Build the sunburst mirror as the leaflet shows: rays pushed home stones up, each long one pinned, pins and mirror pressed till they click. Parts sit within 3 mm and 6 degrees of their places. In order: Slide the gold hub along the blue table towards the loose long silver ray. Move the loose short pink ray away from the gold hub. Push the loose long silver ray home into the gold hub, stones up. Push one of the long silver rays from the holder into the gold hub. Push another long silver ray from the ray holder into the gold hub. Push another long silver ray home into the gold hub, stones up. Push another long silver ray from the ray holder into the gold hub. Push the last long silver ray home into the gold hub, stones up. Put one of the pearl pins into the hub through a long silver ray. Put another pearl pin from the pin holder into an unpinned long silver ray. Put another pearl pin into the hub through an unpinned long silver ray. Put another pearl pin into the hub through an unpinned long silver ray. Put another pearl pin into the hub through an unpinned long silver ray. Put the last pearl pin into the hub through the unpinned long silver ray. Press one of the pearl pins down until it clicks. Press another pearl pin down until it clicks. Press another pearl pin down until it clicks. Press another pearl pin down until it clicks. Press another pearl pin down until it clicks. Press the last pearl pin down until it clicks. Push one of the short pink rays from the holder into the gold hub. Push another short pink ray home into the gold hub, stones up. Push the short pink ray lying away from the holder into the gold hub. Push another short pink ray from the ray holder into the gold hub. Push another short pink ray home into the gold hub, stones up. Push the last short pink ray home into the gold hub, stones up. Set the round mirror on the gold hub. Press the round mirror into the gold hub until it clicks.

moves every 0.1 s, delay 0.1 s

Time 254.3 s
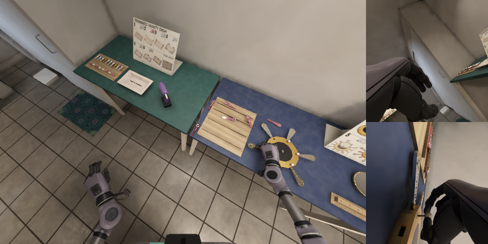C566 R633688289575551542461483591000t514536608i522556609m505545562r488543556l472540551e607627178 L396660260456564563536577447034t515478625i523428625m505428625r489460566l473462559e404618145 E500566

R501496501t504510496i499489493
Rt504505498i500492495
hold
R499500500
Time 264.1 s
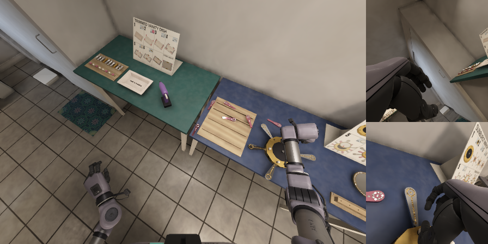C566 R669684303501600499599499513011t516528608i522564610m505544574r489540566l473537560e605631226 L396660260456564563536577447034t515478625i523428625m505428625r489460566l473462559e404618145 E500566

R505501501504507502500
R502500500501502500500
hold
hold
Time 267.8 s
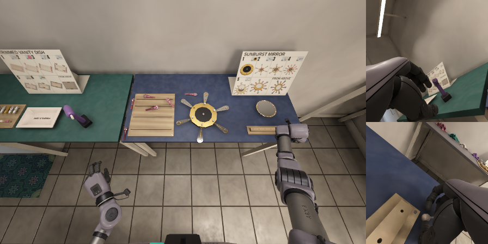C566 R679699313499600503600501507011t516528608i522564610m505544574r489540566l473537560e606628247 L404661262456564563537577447034t515478625i523428625m505428625r489460566l473462559e413619147 E500566

R500503500
R500503500
R500503500500499499500
R500503500
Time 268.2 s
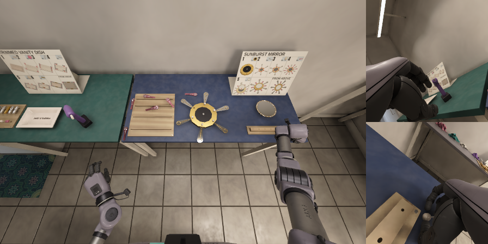C566 R679700313499600503600501507011t516528608i522564610m505544574r489540566l473537560e606628248 L404661262456564563537577447034t515478625i523428625m505428625r489460566l473462559e413619147 E500566

R500500500500500500500
R499500500i500501500
hold
hold
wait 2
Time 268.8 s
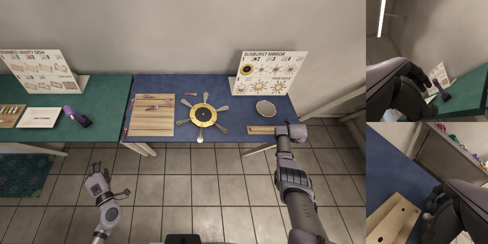C566 R679700313499600503600501507011t516528608i522565609m505544574r489540566l473537560e605628247 L404661262456564563537577447034t515478625i523428625m505428625r489460566l473462559e413619147 E500566

hold
Rt500504500i500496500
Rt500505500i500495500
hold
Ri500495500
R499501500t500502500i500495500
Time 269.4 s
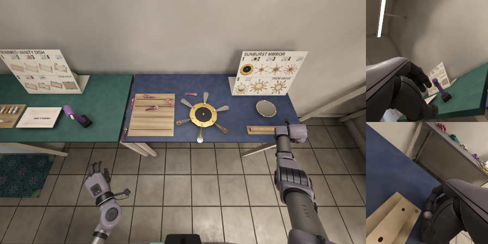C566 R679700313499600503600500507004t516533608i522560609m505544574r489540566l473537560e605628247 L404661262456564563537577447034t515478625i523428625m505428625r489460566l473462559e413619147 E500566

Rt500498500i500499500
Rt500501498i500499498m500500499r500500499l500500498
Rt501503498i500497498m500500497r500500497l500500497
R500501500i500497498
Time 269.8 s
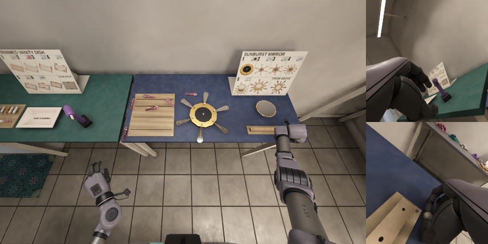C566 R679700313499600503600501507004t516532608i522558609m505544573r489540565l473537559e605628247 L404661262456564563537577447034t515478625i523428625m505428625r489460566l473462559e413619147 E500566

Rt501505499i500496499m500500497r500500497l500500497
R500500500m500500497r500500497
Rm500500497l500500498
R500500500i499496499m500500497r500500497l500500498
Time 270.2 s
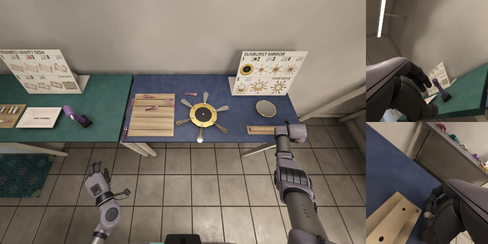C566 R679700313499600503600500507002t516533608i522558609m505544569r489540561l473537555e605628248 L404661262456564563537577447034t515478625i523428625m505428625r489460566l473462559e413619147 E500566

R500496500t500504499m500500497l500501498
R500489500m500500497r500501497l500501498
R500481500t501505499i500495498m500500497l500501498
R500476500
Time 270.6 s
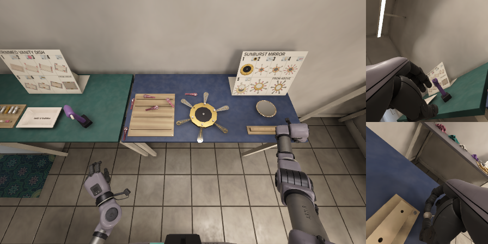C566 R679697313499600503600500507002t515533608i522557610m505544565r488541558l473538553e606629246 L404661262456564563537577447034t515478625i523428625m505428625r489460566l473462559e413619147 E500566

R501474500t501505498m500501498r500501499l500501499
R500473500
R500477500
R500485500r500501499l500501499
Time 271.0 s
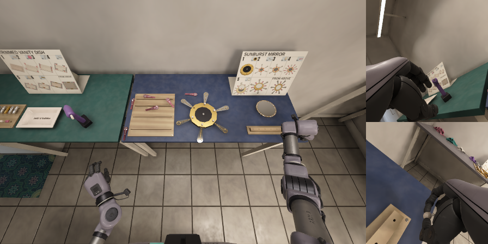C566 R679685313500600503600500507002t515534608i522557610m505545563r488542557l472539552e610629240 L404661262456564563537577447034t515478625i523428625m505428625r489460566l473462559e413619147 E500566

R500492500
hold
hold
hold
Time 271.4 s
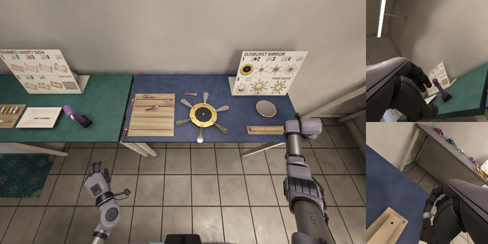C566 R679682313499600503600500507002t515534608i522557610m505545563r488543556l472540551e612629239 L404661262456564563537577447034t515478625i523428625m505428625r489460566l473462559e413619147 E500566

B504497500
B514488500
B526477500
B534470500
B536468500
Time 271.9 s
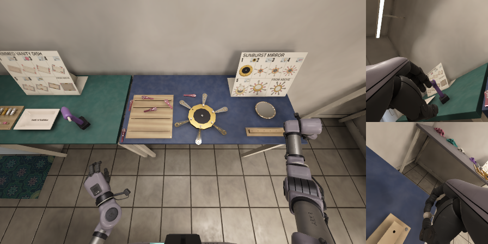C565 R678681313499600503600501507002t515534608i522557610m505545563r488543556l472540551e611627240 L403659264456564563536577447034t515478625i523428625m505428625r489460566l473462559e411617149 E500566

B533470500
B524479500
B512490500
hold
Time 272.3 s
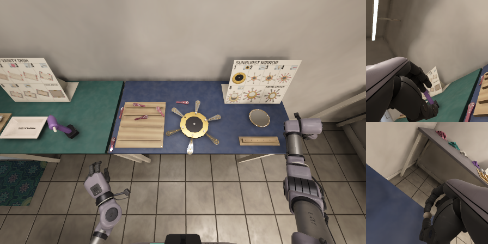C566 R675681312499600503600500506002t515534608i522557610m505545563r488543556l472540551e606628238 L399661265457564563536577447034t515478625i523428625m505428625r489460566l473462559e406619150 E500566

hold
hold
hold
hold
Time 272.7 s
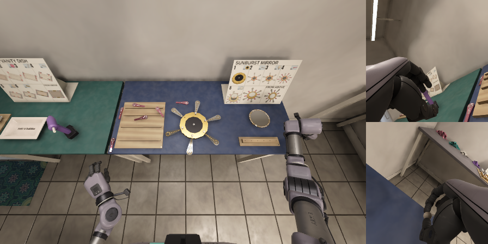C566 R673682310499600503600501506002t515534608i522557610m505545563r488543556l472540551e605628237 L397661264457564563536577447034t515478625i523428625m505428625r489460566l473462559e405619149 E500566

hold
R502502494
R504504486
R507508475i499494497
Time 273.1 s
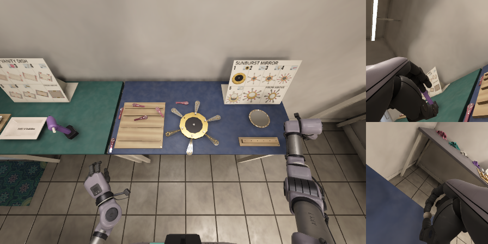C566 R674682310499600503600500506002t515534608i522557610m505545563r488543556l472540551e605628236 L397661264457564563536577447034t515478625i523428625m505428625r489460566l473462559e405619149 E500566

R509511468
R510514468
R508516476
R503521488
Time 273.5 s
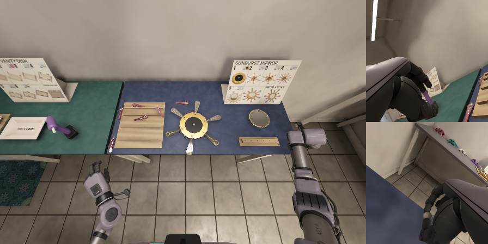C566 R677687297500600503600500506002t515533608i522557610m505545563r488543556l472540551e610629223 L398661264457564563536577447034t515478625i523428625m505428625r489460566l473462559e405619149 E500566

R501525496
R499522499
R499514501
R501509500
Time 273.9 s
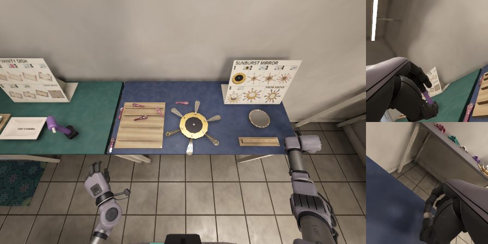C566 R678696294499600503600501506002t515533608i522557610m505545563r488543556l472540551e608631223 L397661264457564563536577447034t515478625i523428625m505428625r489460566l473462559e405619149 E500566

R500506500
hold
R500501500
hold
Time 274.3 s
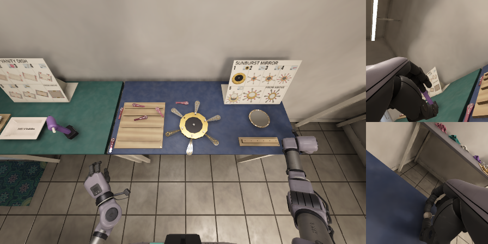C566 R678699294499600503600501506002t515533608i522557610m505545563r488543556l472540551e607631225 L397661264457564563536577447034t515478625i523428625m505428625r489460566l473462559e405619149 E500566

hold
Rt501504499i500496498
Rt500501499i500499499
Rt500499500i500501500
hold
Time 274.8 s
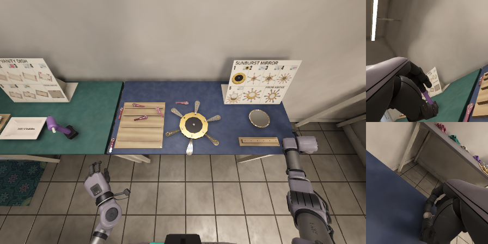C566 R678699294499600503600501506003t515533608i522557610m505545563r488543556l472540551e607631225 L398661264457564563536577447034t515478625i523428625m505428625r489460566l473462559e405619149 E500566

Rt500499500i500501500
Rt500499500
Rt500497500i500503500
Rt501495500i501506500m500499503r500499503l500499502
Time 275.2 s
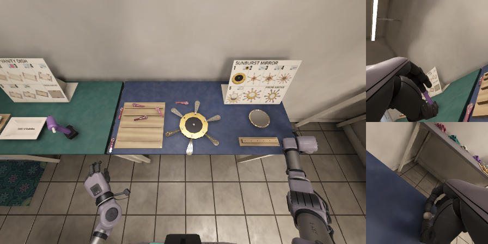C566 R678699294499600503600501506005t515531608i522559610m505545563r488543556l472540551e607631225 L398661264457564563536577447034t515478625i523428625m505428625r489460566l473462559e405619149 E500566

Rt501496500m500499507r500498506l500499504
Rt500499500m500498507r500497507l500499504
R500499500t500501500m500500506r500499506l500499505
R500493498m500500504r500500504l500499504
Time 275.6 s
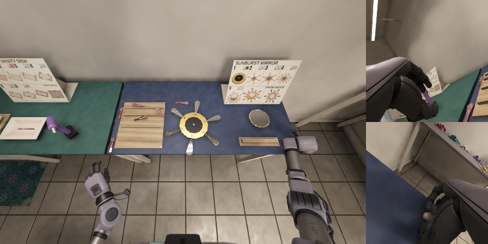C566 R678699294499600503600501506012t516527608i522565610m505543569r489540561l473539554e607631225 L398661264457564563536577447034t515478625i523428625m505428625r489460566l473462559e405619149 E500566

R500486496m500500503l500499504
R501477492m500500502
R501472491r500500501
R501476492
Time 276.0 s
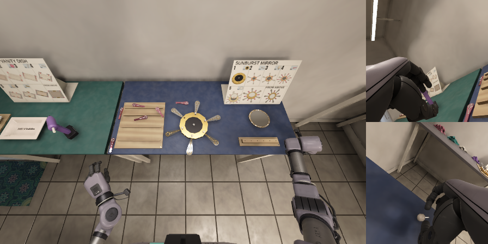C566 R678693292500600503600500506010t515528608i522565610m505543573r489540565l473538559e610630219 L397661264457564563536577447034t515478625i523428625m505428625r489460566l473462559e405619149 E500566

R500483495
R499491498
R500497499
hold
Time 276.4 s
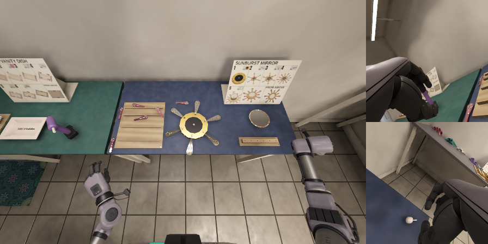C566 R678685289500600503600500506011t515528608i522565610m505543574r489540566l473538559e616625213 L398661264457564563536577447034t515478625i523428625m505428625r489460566l473462559e405619149 E500566

hold
R500495500
R499491500499499501500
R495492498495493504500
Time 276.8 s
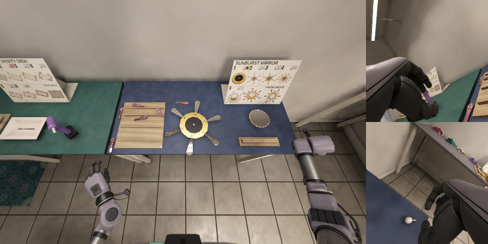C566 R678684289499600503600501506011t515528608i522565610m505543574r489540566l473538559e616625213 L397661264457564563536577447034t515478625i523428625m505428625r489460566l473462559e405619149 E500566

R489497496491487507500
R482499494487479510500
R477501492484472514500
R474501491484469515500
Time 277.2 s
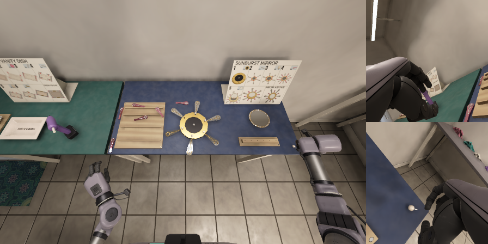C566 R672682287488598486594515529011t515528608i522565610m505543574r489540566l473538559e620621211 L397661264457564563536577447034t515478625i523428625m505428625r489460566l473462559e405619149 E500566

R473501490485468515500
R471501488486467516500
R471501487487467517500
R471501486489466517500
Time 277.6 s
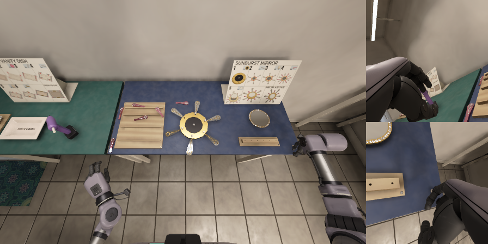C566 R659683281481588457564544562011t515528608i522565610m505543574r489540566l473538559e623617210 L398661264457564563536577447034t515478625i523428625m505428625r489460566l473462559e405619149 E500566

R471501486491466518500
R472502485493467518500
R472502484494467518500
R472502483496467518500
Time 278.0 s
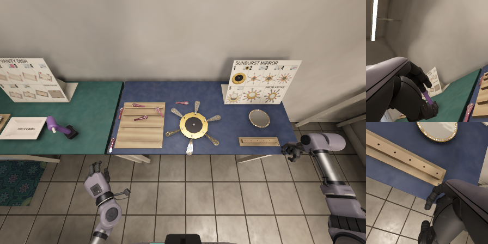C566 R647683274487577438513563576011t515528608i522565610m505543574r489540566l473538559e624616210 L398661264457564563536577447034t515478625i523428625m505428625r489460566l473462559e405619149 E500566

R472502482497466519500
R472502481499466519500
R471502480500466519500
R473502479501468519500
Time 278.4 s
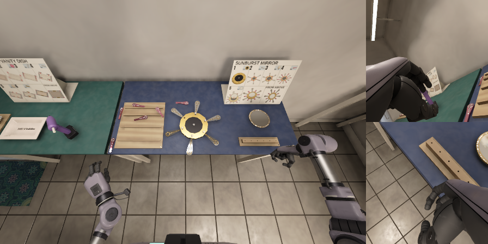C566 R634683266501574433457561566011t515528608i522565610m505543574r489540566l473538559e624616208 L397661264457564563536577447034t515478625i523428625m505428625r489460566l473462559e405619149 E500566

R473502479502468520500
R473502479504468520500
R473502478505467521500
R474501477504469521500
